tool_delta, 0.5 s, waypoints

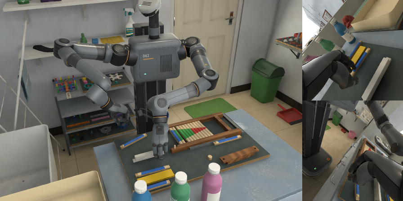R -171 764 1057, 0 100 0, 93 0 36, 4, tips 17 37 124, 24 57 125, 6 57 125, -13 40 67. L 16 789 854, 8 100 2, 4 -2 100, 22, tips 17 -27 123, 25 -66 125, 6 -66 125, -13 -40 66. Base. Camera 1748, -1 52 86, 100 2 0

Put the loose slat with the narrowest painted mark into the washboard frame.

R500500500500500500499t500501500i500500500m500500499r500500500 L527445509504509459499t500500500i500500500m500501500r500500500 B500500500
